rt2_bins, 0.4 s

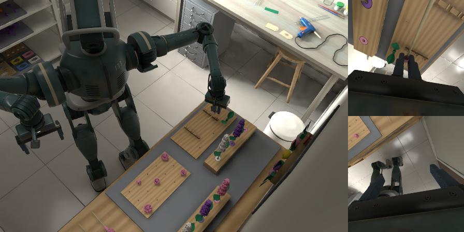R 313 -314 385, 0 0 -100, 0 -100 0, 110. L 356 466 131, 8 16 -98, -86 -49 -15, 11. Base. Camera 980 -279 1369, -46 35 -82, 51 85 8

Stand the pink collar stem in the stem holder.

0 128 128 128 128 128 128 0 138 144 143 84 98 151 235 128 128 128
